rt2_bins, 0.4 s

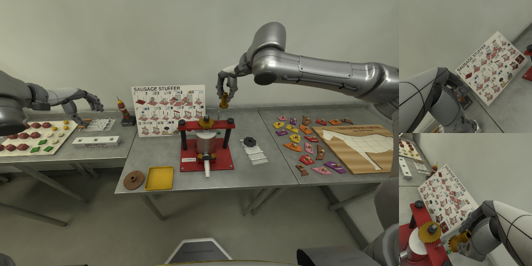R 623 -135 339, 2 0 -100, 86 51 2, 19, tips 16 32 134, 26 66 136, 6 68 136, -11 47 60. L 558 379 313, 17 -5 -98, -95 26 -17, 60, tips 12 -13 134, 25 -89 135, 7 -89 136, -11 -90 132. Base. Head -3 46. Camera 136 -3 638, 69 -4 -72, -5 -100 0

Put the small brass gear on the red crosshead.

0 121 140 121 128 128 128 246 128 128 128 128 128 128 128 128 128 128 128 128 128 128 128 128 128 128 107 128 128 128 128 128 128 128 128 128 128 128 128 128 128 128 128 128
